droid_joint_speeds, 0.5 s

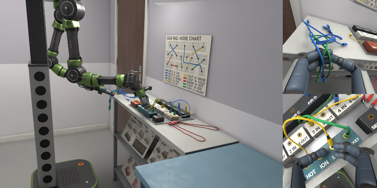R joints 34 -4 97 52 -71 71, 520 -400 907, 48 -17 -86, -53 -84 -14, 14, tips 0 -16 129, 12 15 130, -12 15 130. L joints -26 -26 94 113 -26 -6, 426 39 890, 90 -17 -40, -10 -98 19, 0, tips 0 4 129, 12 -2 131, -12 -3 130. Torso joints 744. Base. Camera -108 -1627 1334, 41 88 -24, 91 -41 3

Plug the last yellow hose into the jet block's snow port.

[-0.21, 0.21, -0.06, -0.56, -0.10, 0.89, 0.86, 0.000, 0.000, 0.000, 0.000, 0.000, 0.000, 0.000, 0.000, 0.000, 0.00, 0.00, 0.00, 0.00, 0.00, 0.00, 1.00, 0.000, 0.000, 0.000, 0.000, 0.000, 0.000, 0.000, 0.000, 0.000, 0.000, 0.000, 0.000, 0.000]
